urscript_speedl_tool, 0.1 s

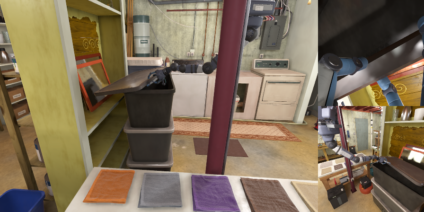R -75 330 1545, -80 50 33, -55 -83 -7, 24, tips 0 -18 144, 92 -3 144, 0 22 146, -100 2 141. Base. Camera 677, 0 35 94, 100 0 0

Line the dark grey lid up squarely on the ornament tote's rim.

speedl(in_tool([-0.030, 0.012, -0.042, -0.03, 0.12, 0.19]), a=5)
rq_move(241)
set_thumb([-0.005, 0.006, -0.010])
set_index([0.000, 0.000, 0.000])
set_middle([-0.005, -0.001, -0.020])
set_ring([0.000, 0.000, 0.000])
set_base([0.000, 0.000, 0.00])
